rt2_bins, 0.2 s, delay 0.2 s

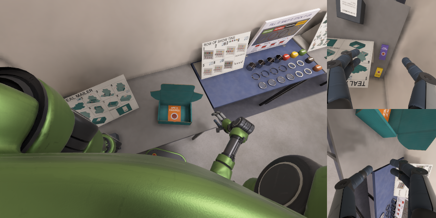R 457 -256 142, 59 49 -64, 49 41 77, 39, tips 0 -29 145, 12 27 147, -12 27 146. L 120 633 322, -3 2 -100, -67 74 3, 96, tips 0 57 146, 12 -56 146, -12 -56 147. Base. Camera 87 14 1002, 37 9 -92, 24 -97 0

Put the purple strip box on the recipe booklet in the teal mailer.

0 128 128 128 128 128 128 175 128 128 128 128 128 128 128 128 128 136 149 89 135 118 120 61 128 128 128 128 128 128 128 128 128 128 128 128
